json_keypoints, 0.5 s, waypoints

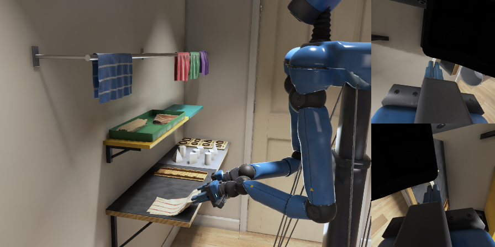R 471 -45 845, 90 5 -44, 44 -1 90, 3. L 473 63 844, 90 -9 -43, -43 0 -90, 3. Base. Camera 201 1339 1468, 24 -95 -22, -97 -25 2
{"right": {"points": [363.5, -51.0, 897.2, 466.2, -44.7, 834.5, 476.2, -44.9, 854.9]}, "left": {"points": [365.5, 73.7, 896.1, 468.2, 63.2, 833.8, 478.1, 63.1, 854.3]}, "base": [0.0, 0.0, 0.000]}

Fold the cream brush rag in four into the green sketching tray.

{"right": {"points": [363.4, -51.1, 916.3, 466.8, -44.8, 854.9, 475.5, -45.0, 872.9]}, "left": {"points": [365.3, 73.7, 915.3, 468.8, 63.2, 854.6, 477.4, 63.1, 872.6]}, "base": [-0.2, 0.0, 0.000]}
